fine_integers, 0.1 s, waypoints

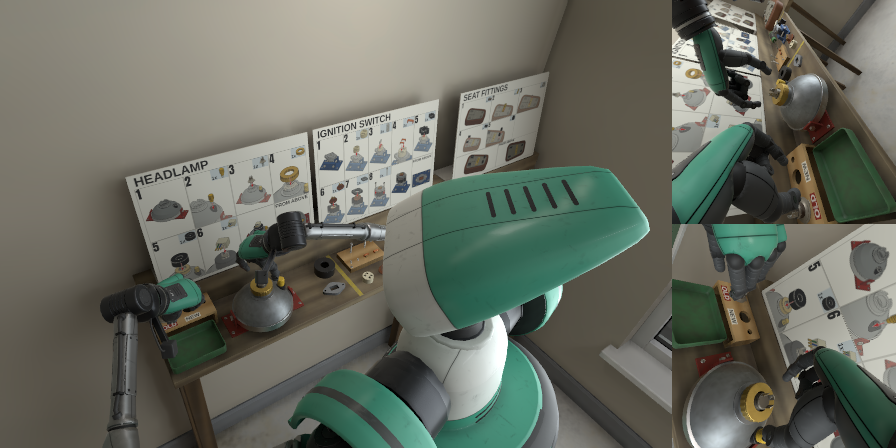R 512 -26 148, 8 -25 -96, 95 32 -1, 40, tips 15 9 125, 15 84 125, 6 44 69, -10 40 61, -22 40 55. L 552 158 128, 42 -7 -90, 8 100 -4, 18, tips 15 -24 124, 15 -70 126, 7 -43 74, -10 -40 66, -22 -39 59. Base. Camera -73 428 901, 49 -60 -63, -75 -66 5
51205,-2599,14779,16978,23746,-2340,3998,1465,919,12456,1531,8388,12542,607,4448,6927,-985,3988,6110,-2218,4000,5498,55237,15845,12822,945,27008,-754,1819,1502,-2353,12409,1513,-7022,12559,670,-4322,7382,-1011,-4047,6620,-2169,-3949,5938,0,0,0

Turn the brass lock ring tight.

51205,-2599,15579,16271,24722,-1634,4019,1473,888,12455,1530,8357,12532,607,4348,7427,-1039,4055,6366,-2218,4100,5798,55235,15869,12836,1015,27018,-781,1760,1544,-2311,12406,1545,-7024,12530,663,-4342,7350,-1013,-4033,6588,-2162,-3956,5921,-3,9,11
